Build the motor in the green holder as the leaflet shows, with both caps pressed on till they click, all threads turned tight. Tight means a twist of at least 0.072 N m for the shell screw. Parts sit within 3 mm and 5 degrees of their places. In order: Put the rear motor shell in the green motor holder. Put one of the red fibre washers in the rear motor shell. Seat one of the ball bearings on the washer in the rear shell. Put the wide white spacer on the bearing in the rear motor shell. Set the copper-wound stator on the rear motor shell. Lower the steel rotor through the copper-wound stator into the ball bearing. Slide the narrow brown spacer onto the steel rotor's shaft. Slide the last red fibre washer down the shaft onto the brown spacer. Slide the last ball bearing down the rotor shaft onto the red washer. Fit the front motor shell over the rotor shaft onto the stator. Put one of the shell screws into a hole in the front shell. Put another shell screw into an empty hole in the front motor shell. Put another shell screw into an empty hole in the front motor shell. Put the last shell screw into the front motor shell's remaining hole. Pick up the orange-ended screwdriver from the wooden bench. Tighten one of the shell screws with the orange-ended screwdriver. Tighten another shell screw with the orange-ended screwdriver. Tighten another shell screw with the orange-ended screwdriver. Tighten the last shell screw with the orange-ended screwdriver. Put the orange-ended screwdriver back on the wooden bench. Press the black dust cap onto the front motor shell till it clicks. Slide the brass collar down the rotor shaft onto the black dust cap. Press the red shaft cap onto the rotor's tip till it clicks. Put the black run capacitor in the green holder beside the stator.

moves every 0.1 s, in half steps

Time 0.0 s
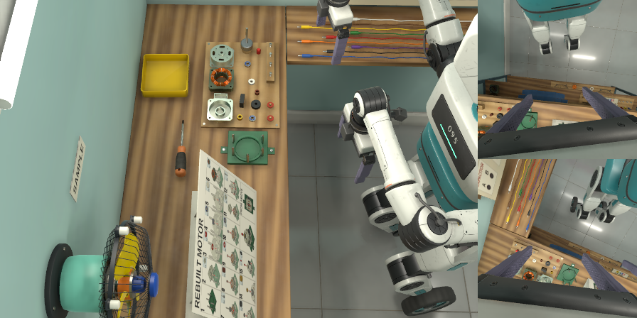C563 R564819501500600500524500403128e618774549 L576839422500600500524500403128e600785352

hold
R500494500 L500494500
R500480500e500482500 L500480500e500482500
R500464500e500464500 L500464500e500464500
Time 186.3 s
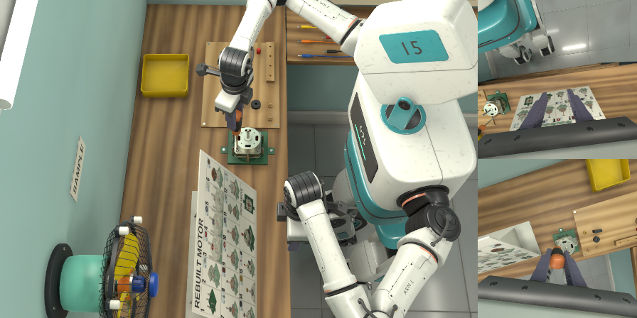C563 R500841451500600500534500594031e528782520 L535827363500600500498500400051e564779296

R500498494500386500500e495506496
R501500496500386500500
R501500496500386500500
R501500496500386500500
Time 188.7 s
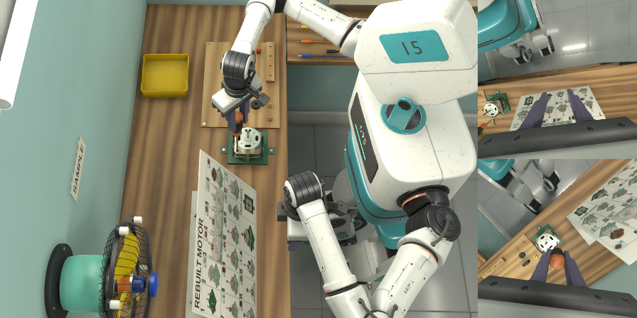C563 R502842449500600500417500444031e527789519 L535826363500600500498500400051e564779296

R494502498500614500500
R494502500500616500500
R496502502500616500500
R496502502502614501500
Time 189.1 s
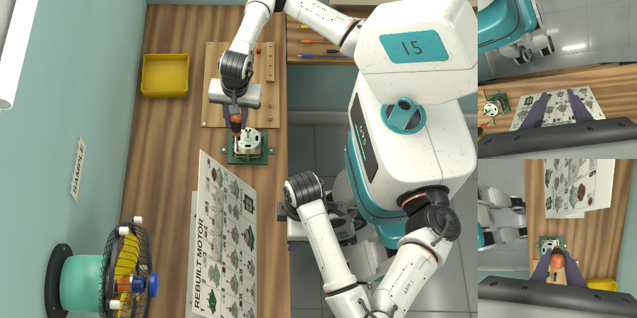C563 R501842449500600499404501527031e527788519 L535827363500600500498500400051e564779296

R496502502502614501500e503488503
R496502502502616501500
R497502503500616500500
R499502504500608500500
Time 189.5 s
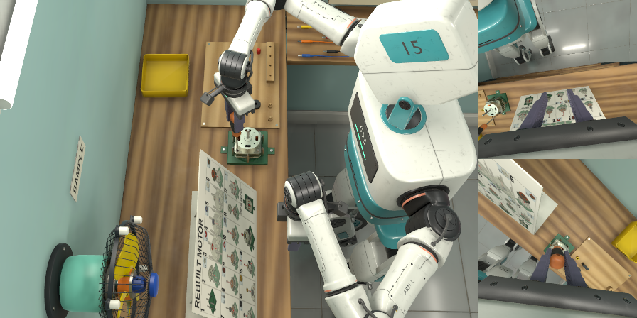C563 R500842450500600500448500586031e527786519 L535827362500600500498500400051e564779296

R500502503500566500500
R500502500500524500500
hold
hold
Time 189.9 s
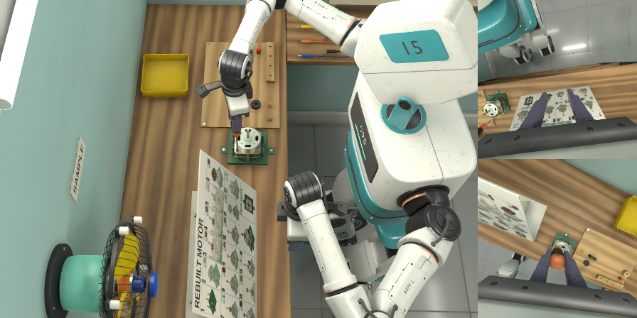C563 R500842450500600500476500597031e527785519 L535827362500600500498500400051e564779296

R499502502500530500500
R499502502500562500500e505490504
R500502503500576500500
R500502503500572500500
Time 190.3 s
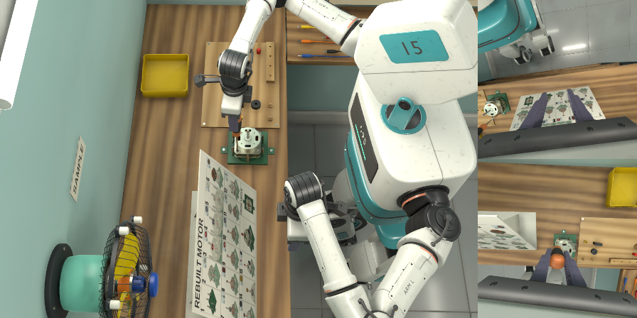C563 R500842450500600500520500598031e528784519 L535827362500600500498500400051e564779296

R502502501500544500500
R500502500500516500500
hold
hold
